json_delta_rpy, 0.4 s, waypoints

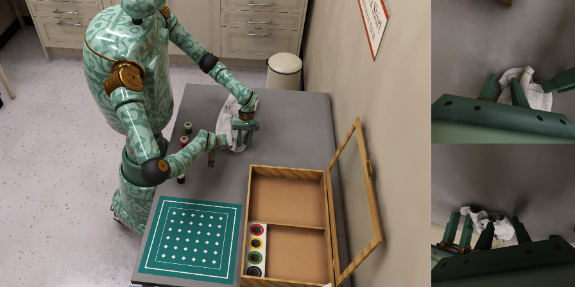R 366 -102 28, 19 64 -74, -93 -14 -35, 40. L 472 -78 20, 0 -34 -94, -100 -9 3, 32. Base. Camera 498 -1273 1261, -9 69 -72, 99 11 -1

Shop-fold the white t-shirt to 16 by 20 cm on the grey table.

{"right": {"position": {"x": 0.4, "y": 3.1, "z": -4.0}, "rotation": {"roll": 0.0, "pitch": 0.0, "yaw": 0.1}}, "left": {"position": {"x": 0.2, "y": -1.2, "z": -2.3}}}
